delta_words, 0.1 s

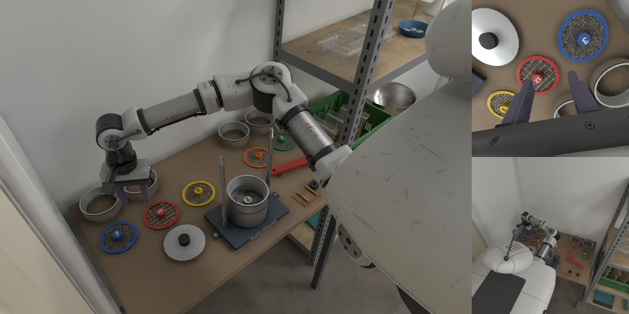R -275 672 565, 1 100 0, -99 1 -11, 46. Base. Camera 809, -1 68 73, 100 2 0

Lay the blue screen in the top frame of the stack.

R left 23 down 12 near 8 cw 9
